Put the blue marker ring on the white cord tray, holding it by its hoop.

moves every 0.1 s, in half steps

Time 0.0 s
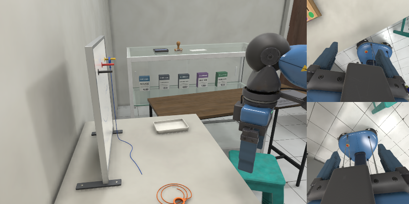C522 R641578421500600500556500583094e716544414 L554578357500600500556500583094e628536334

hold
B503499500
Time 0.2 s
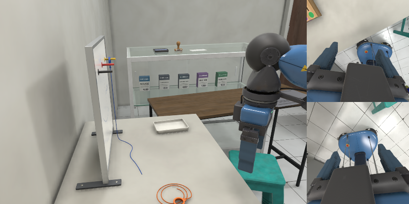C522 R641578421500600500556500583094e716544414 L554578357500600500556500583094e628536334

B509497500
B517494500
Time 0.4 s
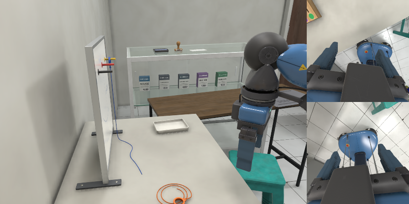C522 R639577423500600500556500583094e715544415 L552577358500600500556500583094e627536336

R497502505 B524491500
B528490499
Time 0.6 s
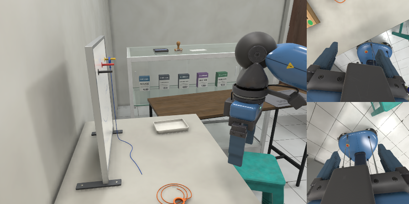C522 R636577428500600500556500583094e712544419 L549578364500600500556500583094e624536340

B527490499
B523491500
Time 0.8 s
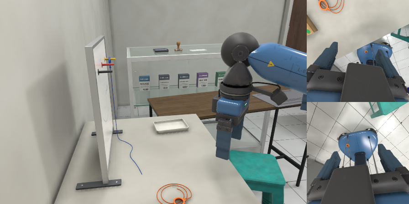C522 R631578434500600500556500583094e708544425 L544578370500600500556500583094e620536346

B517494500
B508497500
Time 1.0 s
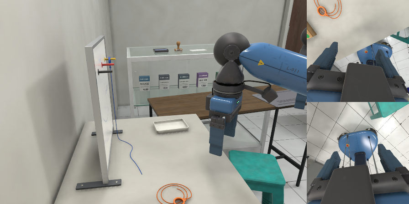C522 R629578437500600499556500583094e705544428 L542578373500600500556500583094e618536349

hold
B500500500
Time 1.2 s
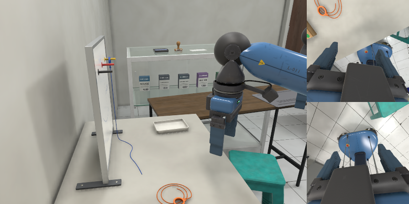C522 R630578437500600500556500583094e705544429 L543578372500600500556500583094e617536350

B502500500
B504499500
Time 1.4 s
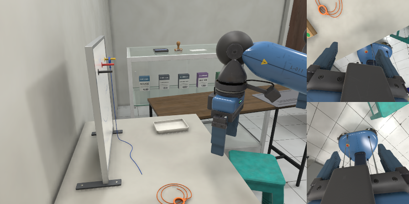C522 R630577436500600500556500583094e705544429 L543578372500600500556500583094e617536350

L497502505 B505498500
B505498500
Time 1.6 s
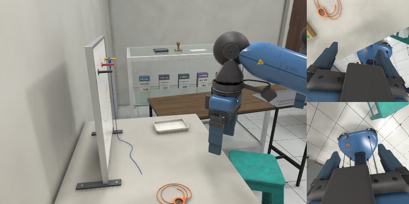C522 R628578438500600500556500583094e704544430 L541578374500600500556500583094e617536351

B506498500
B506498500
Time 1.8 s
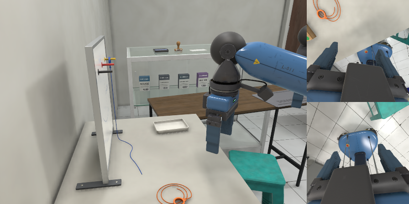C522 R628578439500600500556500583094e703544431 L541578375500600500556500583094e616536352

B507497500
B507497500
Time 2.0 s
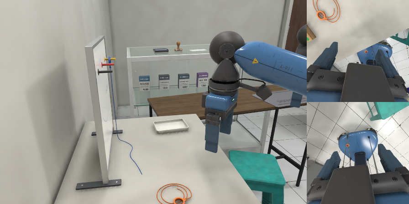C522 R627578440500600500556500583094e703544432 L540578376500600500556500583094e615536353

B509497500
B509497500
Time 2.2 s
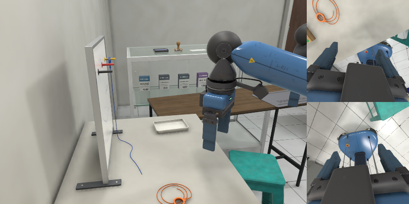C522 R626578442500600500556500583094e701544434 L539578378500600500556500583094e614536354

B509497500
B509497500
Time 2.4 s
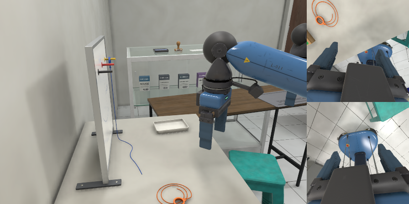C522 R624578444500600500556500583094e700544435 L537578380500600500556500583094e612536356

B510496500
B510496500
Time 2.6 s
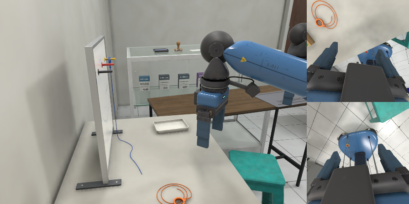C522 R623578445500600500556500583094e699544437 L536578381500600500556500583094e611536358

B510496499
B510497499
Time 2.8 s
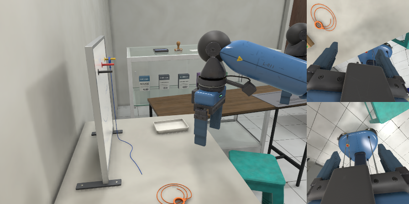C522 R622578448500600500556500583094e698544439 L535578383500600500556500583094e610536360

B510497500
B509497500
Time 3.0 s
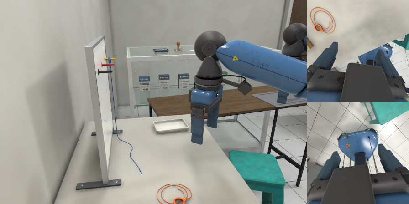C522 R620578450500600500556500583094e696544441 L533578385500600500556500583094e608536362

B509496500
B509497500
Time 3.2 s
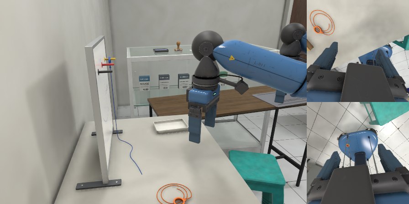C522 R619578451500600500556500583094e695544443 L532578387500600500556500583094e607536364

B508497500
B507497500
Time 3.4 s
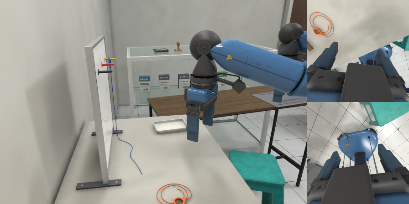C522 R618578453500600500556500583094e694544444 L531578389500600500556500583094e606536365

B507497500
B507498500
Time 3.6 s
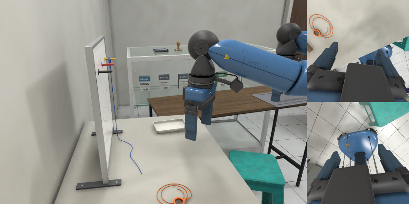C522 R617578454500600500556500583094e693544446 L530578390500600500556500583094e605536367

B505498500
B504499500
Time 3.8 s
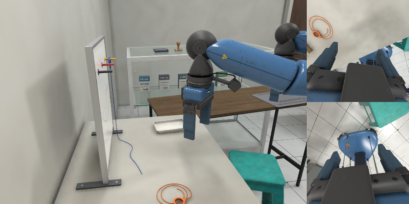C522 R616578455500600500556500583094e692544447 L529578391500600500556500583094e604536368

B503499500
B503499500
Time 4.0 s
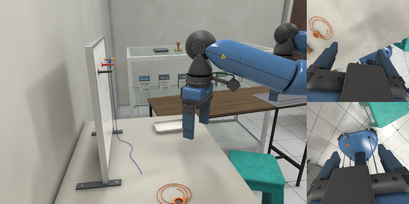C522 R616578455500600500556500583094e691544447 L529578391500600500556500583094e604536368

hold
hold
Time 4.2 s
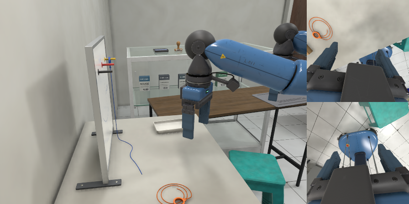C522 R616578456500600500556500583094e691544448 L529578392500600500556500583094e603536369

hold
B501500500
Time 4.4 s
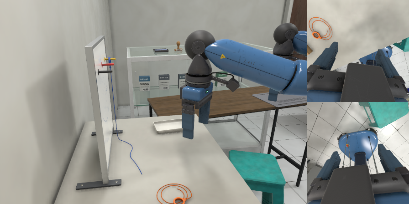C522 R616578456500600500556500583094e691544448 L529578392500600500556500583094e603536369

hold
B501499500
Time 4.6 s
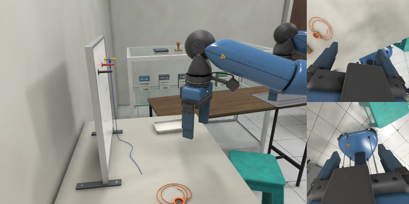C522 R616578456500600500556500583094e691544448 L528578392500600500556500583094e603536369

B501499500
B502499500
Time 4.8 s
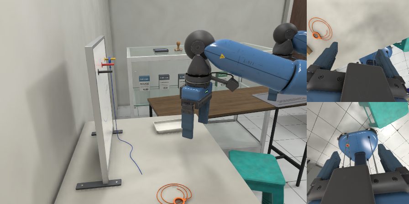C522 R615578456500600500556500583094e691544448 L528578392500600500556500583094e603536369

B503499500
hold
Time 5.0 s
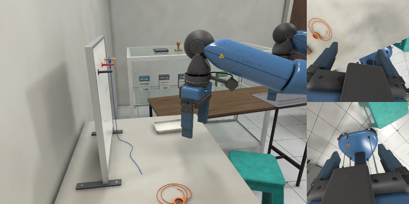C522 R615578457500600500556500583094e691544449 L528578393500600500556500583094e603536370

B502499500
B503499500
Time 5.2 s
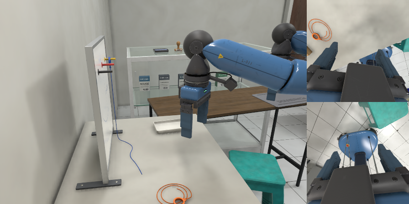C522 R615578457500600500556500583094e690544449 L528578393500600500556500583094e603536370

B504499500
B504499500
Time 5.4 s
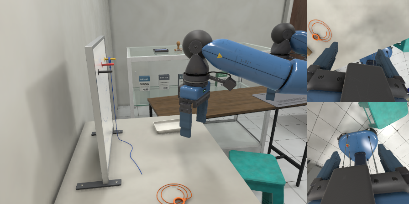C522 R614578458500600500556500583094e690544450 L527578394500600500556500583094e602536371

B504499500
B504499500
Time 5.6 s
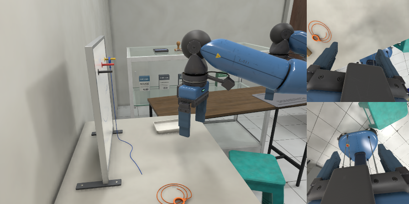C522 R614578459500600500556500583094e689544450 L526578394500600500556500583094e601536371

B504498500
B504498500
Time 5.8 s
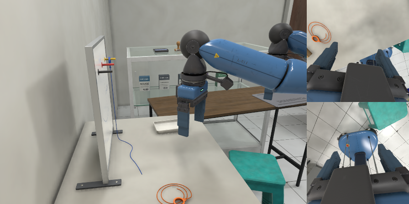C522 R613578459500600500556500583094e689544451 L526578395500600500556500583094e601536372

B504498500
B500500500
